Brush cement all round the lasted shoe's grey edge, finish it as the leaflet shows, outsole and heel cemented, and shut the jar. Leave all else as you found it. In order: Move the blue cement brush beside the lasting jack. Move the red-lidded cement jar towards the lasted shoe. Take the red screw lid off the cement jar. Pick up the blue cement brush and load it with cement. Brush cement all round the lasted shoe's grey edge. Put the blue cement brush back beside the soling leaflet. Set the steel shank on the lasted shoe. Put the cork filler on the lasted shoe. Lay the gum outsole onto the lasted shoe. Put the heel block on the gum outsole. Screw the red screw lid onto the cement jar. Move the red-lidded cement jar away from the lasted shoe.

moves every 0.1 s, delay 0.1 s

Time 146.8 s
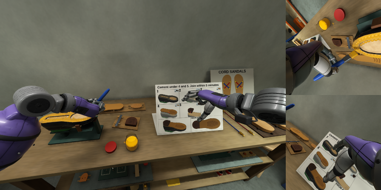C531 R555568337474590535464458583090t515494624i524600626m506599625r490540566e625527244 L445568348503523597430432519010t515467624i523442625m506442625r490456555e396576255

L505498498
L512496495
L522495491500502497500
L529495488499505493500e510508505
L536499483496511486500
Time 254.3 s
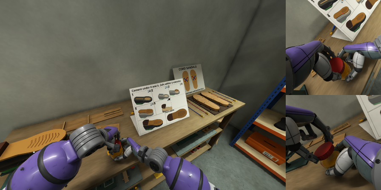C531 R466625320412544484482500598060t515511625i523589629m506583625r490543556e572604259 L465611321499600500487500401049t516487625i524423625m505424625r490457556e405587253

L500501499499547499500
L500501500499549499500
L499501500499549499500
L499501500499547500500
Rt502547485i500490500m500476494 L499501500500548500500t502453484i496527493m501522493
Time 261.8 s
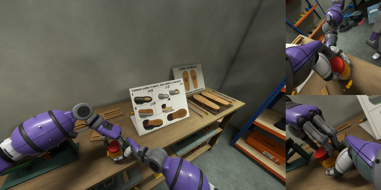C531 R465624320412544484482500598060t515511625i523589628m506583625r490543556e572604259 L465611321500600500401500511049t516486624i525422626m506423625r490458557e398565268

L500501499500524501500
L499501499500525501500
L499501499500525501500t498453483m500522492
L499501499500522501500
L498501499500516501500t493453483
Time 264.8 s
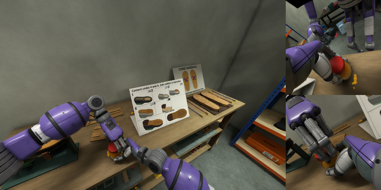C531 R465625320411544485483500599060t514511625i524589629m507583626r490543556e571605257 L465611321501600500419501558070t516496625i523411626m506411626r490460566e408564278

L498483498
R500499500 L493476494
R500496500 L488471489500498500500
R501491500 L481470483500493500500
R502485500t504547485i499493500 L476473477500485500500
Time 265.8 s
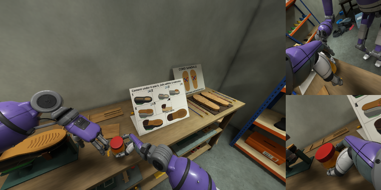C531 R470614320411544489487500599060t512512624i523589629m507584626r490543556e574605254 L449591305499600501401499514080t515501625i523406626m506406625r490460566e384555253

R543472500500509501500 L487496484499480500500
R545473503500509500500 L493498491499489499500
R546475507500510500500
R549476510500511500500 L499500500500499500500
R550477512500511500500e530483490
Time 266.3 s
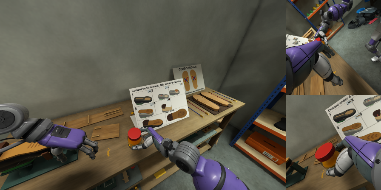C531 R493600322410544503503500600060t514512624i523589629m507583626r490543556e587601245 L443589297500600500402500481080t515501625i523406626m506406625r490460566e377547236

R551477513500511500500
R550478514500510500500
R550477514500511500500t507547485i499492500 L500500500
R548478513500510500500
R545481512500510500500
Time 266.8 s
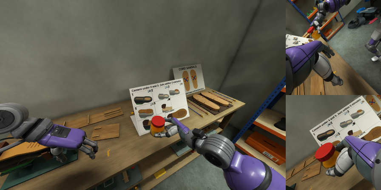C531 R519589329413544520522500597060t514512625i523589628m507583626r490543556e602591240 L443589297499600500402499481080t515501625i523406626m506406625r490460566e377547236

R541482512500509500500
R534485510500508500500
R524489507500505500500
R514494504500503500500
hold
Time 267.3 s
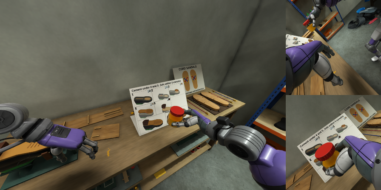C531 R538580335416544532536500593060t515511625i522589628m507583626r490543556e609583236 L443589297499600500402499481080t515501625i523406626m506406625r490460566e377547236

hold
R500499500
hold
hold
B500498501
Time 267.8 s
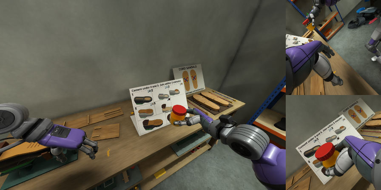C531 R540580335417544533537500593060t515511625i522589628m507583626r490543556e610582236 L443589297499600500402499481080t515501625i523406626m506406625r490460566e377547236

B501496502
B501493503
B502491504
B502489505
B503487506
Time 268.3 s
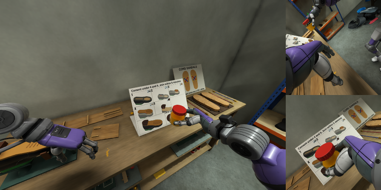C531 R540580335417544533537500593060t515511625i522589628m507583626r490543556e610582236 L443589297499600500402499481080t515501625i523406626m506406625r490460566e377547236

Ri501492500m498476494 B503485507
B503483508
B504481509
B504478510
B505477510
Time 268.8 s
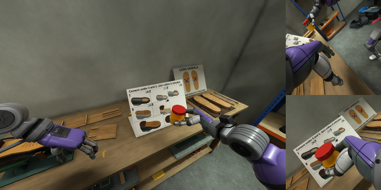C531 R540580335417544533537500593060t516512625i523589628m505583626r490543556e610582236 L443589297499600500402499481080t515501625i523406626m506406625r490460566e377547236

B505475511
B505473512
B506471513
Rt504547485m500476494 B506471514
B506469514
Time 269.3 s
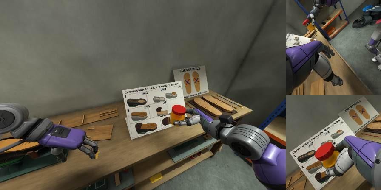C531 R540580335417544533537500593060t516512625i523589628m505583626r490543556e610582236 L443589297499600500402499481080t515501625i523406626m506406625r490460566e377547236

B507467515
B507466515
B507464517
B508463517
B508463517
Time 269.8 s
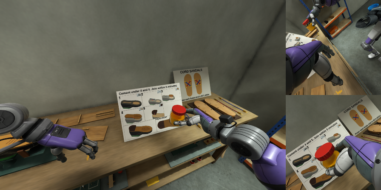C531 R540580335417544533537500593060t515512625i523589628m505583626r490543556e610582236 L443589297499600500402499481080t515501625i523406626m506406625r490460566e377547236

B508462517
B508461518
B508459519
B508459519
B509459519
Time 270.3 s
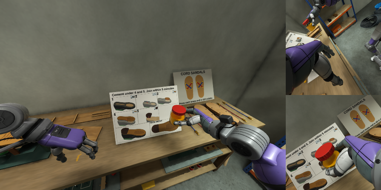C531 R540580335417544533537500593060t515512625i523589628m505583626r490543556e610582236 L443589297499600500402499481080t515501625i523406626m506406625r490460566e377547236

B509459519
B509459519
B509458519
B508458519
B508458519
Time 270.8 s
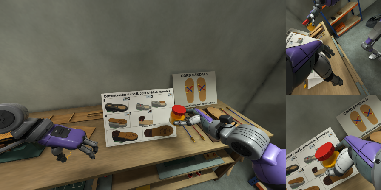C531 R540580335417544533537500593060t515512625i523589628m505583626r490543556e610582236 L443589297499600500402499481080t515501625i523406626m506406625r490460566e377547236

Rt503547485 B509458519
B509459519
B509459519
B508460518
B508460518
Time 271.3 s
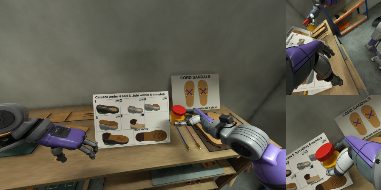C531 R540580335417544533537500593060t513512624i523589628m505583626r490543556e610582236 L443589297499600500402499481080t515501625i523406626m506406625r490460566e376547236

B508461518
B508462518
B508463517
B507464516
B507466516
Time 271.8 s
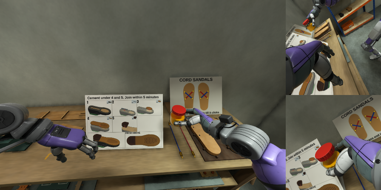C531 R540580335417544533537500593060t513512624i523589628m505583626r490543556e610582236 L443589297499600500402499481080t515501625i523406626m506406625r490460566e377547236

B507466516
Rt506547485i500492500 B507468515
B506470513
B506472513
B505473512
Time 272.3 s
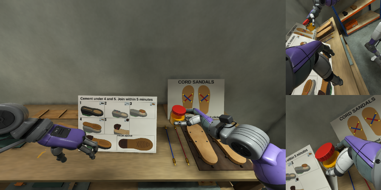C531 R540580335417544533537500593060t514512625i523589628m505583626r490543556e610582236 L443589297499600500402499481080t515501625i523406626m506406625r490460566e376547236

B505475512
B504477511
B504478510
B504480509
B504482508
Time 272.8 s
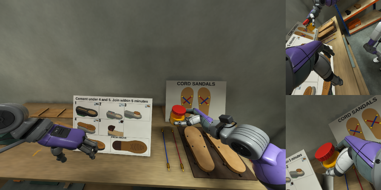C531 R540580335417544533537500593060t514512625i523589628m505583626r490543556e610582236 L443589297499600500402499481080t515501625i523406626m506406625r490460566e377547236

B503485507
B502487506
B502489505
B502491504
B502493503
